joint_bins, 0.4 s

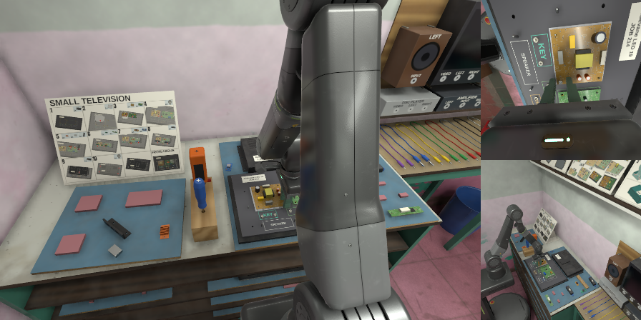R joints -1 40 110 0 29 -88, 434 -62 53, 0 0 -100, 100 -3 0, 21. Torso joints 474. Base. Camera -10 163 637, 74 -14 -66, -18 -98 0

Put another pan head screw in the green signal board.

132 119 123 128 142 124 49 128 128 128 128
